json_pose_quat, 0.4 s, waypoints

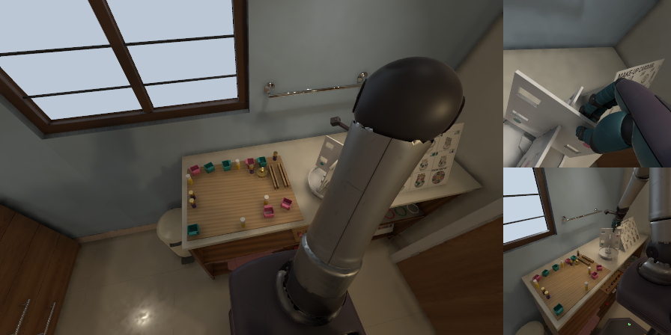R 453 -339 269, 6 -1 -100, 60 -80 4, 0, tips 15 39 124, 24 54 126, 6 53 124, -10 43 56, -22 42 51. Base. Head -11 52. Camera 16 137 852, 60 -12 -79, -20 -98 0
{"arm": {"position": [0.453, -0.339, 0.269], "rotation": [0.012, 0.948, 0.315, 0.028], "gripper": 0.000, "thumb": [0.015, 0.039, 0.124], "index": [0.024, 0.054, 0.126], "middle": [0.006, 0.053, 0.124], "ring": [-0.010, 0.043, 0.056], "little": [-0.022, 0.042, 0.051]}, "base": [0.000, 0.000, 0.000], "head": [-0.199, 0.908]}

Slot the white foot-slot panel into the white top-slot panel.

{"arm": {"position": [0.453, -0.339, 0.256], "rotation": [0.012, 0.948, 0.315, 0.029], "thumb": [0.016, 0.055, 0.118], "index": [0.022, 0.046, 0.122], "middle": [0.006, 0.045, 0.120], "ring": [-0.010, 0.044, 0.055], "little": [-0.021, 0.041, 0.051]}, "base": [0.000, 0.000, 0.001], "head": [-0.196, 0.908]}
